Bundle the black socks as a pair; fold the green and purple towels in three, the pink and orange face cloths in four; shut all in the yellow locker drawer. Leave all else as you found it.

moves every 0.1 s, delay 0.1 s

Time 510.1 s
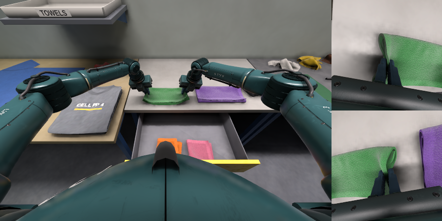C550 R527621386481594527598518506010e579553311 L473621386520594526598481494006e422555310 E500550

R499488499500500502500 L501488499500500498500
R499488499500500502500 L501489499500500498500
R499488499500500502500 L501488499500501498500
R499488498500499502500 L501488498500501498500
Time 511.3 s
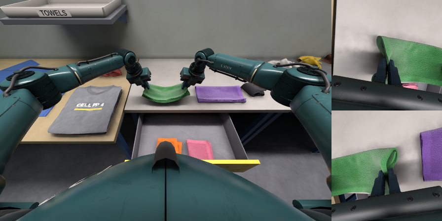C550 R526611385475593526597524507010e583549310 L475611385525593526597476493006e417551309 E500550

hold
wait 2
R501499490 L501498490
R502497480501500501500 L502497480e484495495
R504497474 L504496474e481494493
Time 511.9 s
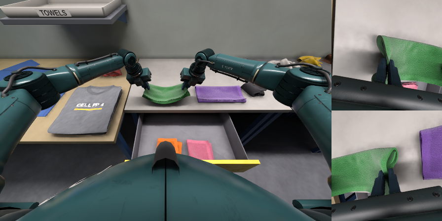C551 R526611382475593526597524507010e585548309 L475611382525593526597476493006e416551309 E500550

R505497474 L505497475e485497494
R506499474 L506499475e486497494
R507499475 L506500475
R507500474500499500500 L507499474500501499500
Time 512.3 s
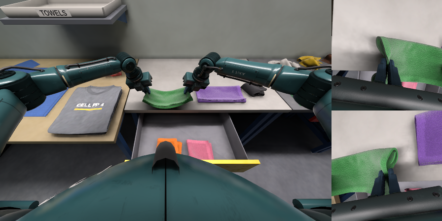C550 R528610372474593527597525507010e595547305 L477610372525593526597476493006e409549306 E500550

R508499474 L508499474
R509501473 L510500472
R512502472 L512501471
R515503470 L514502470
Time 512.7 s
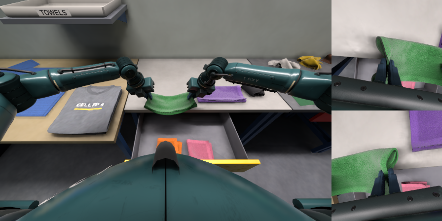C550 R532609360474593527597525507010e603546300 L481609360526593526597475492006e405548304 E500550

R517503469 L516503469
R517504470500500500500 L518504469
R517505471 L518505471e504501502
R515506475 L515505475
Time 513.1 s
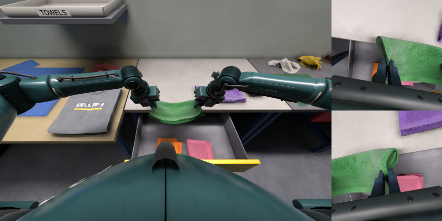C550 R539611348474593527597525507010e613546292 L488610348526593526597475492006e404550304 E500550

R512507479 L512506479
R507509484500500500500 L507509484
R503511489 L504512489
R501517493 L501518492
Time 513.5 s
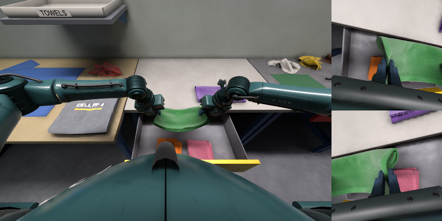C550 R543614340474593527597525507010e619547285 L492614340526593526597475492006e406551304 E500550

R500525494501500500500e500506499 L500524493501500500500
R500529495 L500528495
R500530496 L500530496
R500529498501500500500 L500530498501500500500
